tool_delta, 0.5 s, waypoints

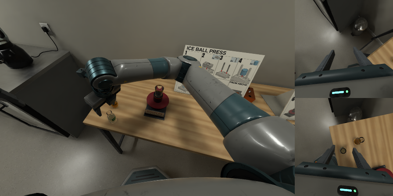R -201 433 297, -28 94 20, 58 0 81, 72. L -547 352 232, -24 94 25, 72 0 70, 77. Base. Head -7 50. Camera 561, 0 77 64, 100 0 0

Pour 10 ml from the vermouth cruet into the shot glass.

R472501572 L500500500 B500500500
